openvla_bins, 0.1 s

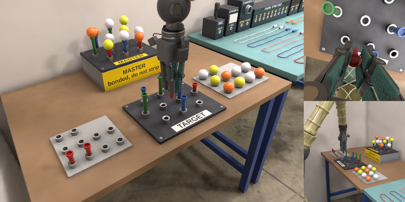R 63 -52 735, 3 83 56, 82 -33 46, 17. Camera 514, -4 -83 -56

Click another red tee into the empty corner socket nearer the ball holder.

144 122 136 128 128 128 0
